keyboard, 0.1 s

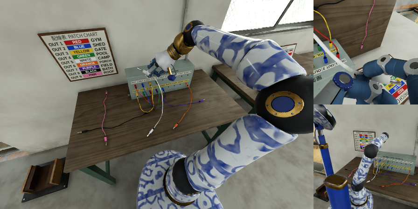R -37 324 468, -66 75 11, -74 -66 12, 13, tips 0 28 101, 8 0 130, -8 0 130. Base. Camera 705, 0 75 66, 100 0 0

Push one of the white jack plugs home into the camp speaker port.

> d16 f11 w12 e3 l1 x13
